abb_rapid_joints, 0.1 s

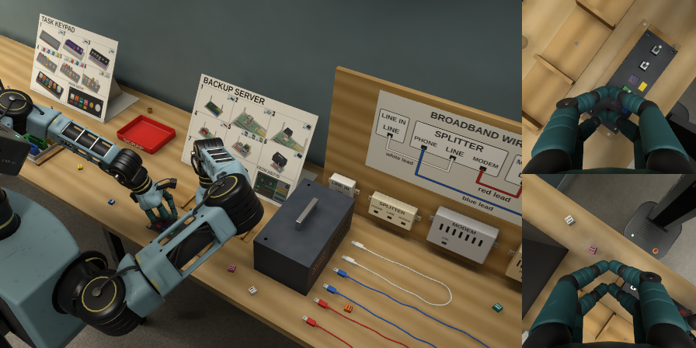R joints 107 22 -122 84 -64 88 107, 452 -149 901, -30 -22 -93, -57 82 -1, 0, tips 19 -7 130, 19 6 131, -19 5 130, -19 -8 130. L joints 97 32 -116 109 -104 48 -62, 462 30 842, 23 -29 -93, -81 -58 -2, 0, tips 19 6 131, 19 -7 131, -19 -8 131, -19 3 128. Torso joints 662. Base. Camera -162 -695 1872, 61 40 -69, 54 -84 0
T_ROB_R: MoveAbsJ [107.1,21.7,-121.7,83.9,-63.8,88.3,107.5], vmax, fine, tool0;
T_ROB_R: g_MoveTo 0.0;
T_ROB_R: Set_thumb [18.6,-6.7,130.3];
T_ROB_R: Set_index [18.6,6.5,130.6];
T_ROB_R: Set_middle [-18.6,4.7,130.4];
T_ROB_R: Set_ring [-18.6,-8.3,130.5];
T_ROB_L: MoveAbsJ [96.9,31.8,-116.1,109.0,-103.5,47.7,-61.9], vmax, fine, tool0;
T_ROB_L: g_MoveTo 0.0;
T_ROB_L: Set_thumb [19.1,5.7,130.8];
T_ROB_L: Set_index [18.6,-7.2,130.9];
T_ROB_L: Set_middle [-18.6,-7.9,131.0];
T_ROB_L: Set_ring [-18.6,3.4,127.9];
Set_torso [661.5];
Set_base [0.0,0.0,0.0];

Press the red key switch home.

T_ROB_R: MoveAbsJ [107.3,21.8,-121.7,84.2,-63.8,88.4,107.6], vmax, fine, tool0;
T_ROB_R: g_MoveTo 0.3;
T_ROB_R: Set_thumb [18.6,-4.1,129.4];
T_ROB_R: Set_index [18.6,3.7,128.8];
T_ROB_R: Set_middle [-18.6,1.3,128.6];
T_ROB_R: Set_ring [-18.6,-5.3,128.8];
T_ROB_L: MoveAbsJ [97.5,32.6,-115.8,109.9,-103.3,47.9,-62.0], vmax, fine, tool0;
T_ROB_L: Set_thumb [19.1,3.3,130.1];
T_ROB_L: Set_index [18.6,-2.9,129.0];
T_ROB_L: Set_middle [-18.6,-3.0,129.3];
T_ROB_L: Set_ring [-18.6,5.1,128.9];
Set_base [0.0,-0.1,0.0];
